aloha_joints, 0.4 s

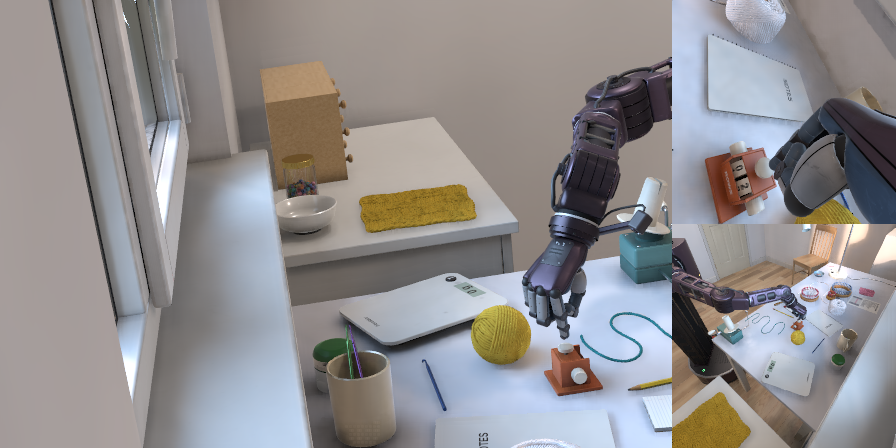R joints 79 34 -82 58 60 -55 38, 686 -230 74, 0 0 -100, 99 -11 0, 0, tips 18 37 67, 15 40 104, 5 37 62, -8 34 56, -19 32 50. Torso joints 561. Camera 1828 425 705, -70 -63 -33, -63 77 -12
[1.378, 0.589, -1.437, 1.011, 1.048, -0.966, 0.655, 0.00, 0.018, 0.037, 0.067, 0.015, 0.040, 0.104, 0.005, 0.037, 0.062, -0.008, 0.034, 0.056, -0.019, 0.032, 0.050, 0.561]

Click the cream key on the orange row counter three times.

[1.351, 0.582, -1.435, 0.993, 1.036, -0.939, 0.656, 0.00, 0.018, 0.037, 0.067, 0.014, 0.040, 0.105, 0.005, 0.037, 0.062, -0.008, 0.034, 0.056, -0.019, 0.032, 0.050, 0.562]
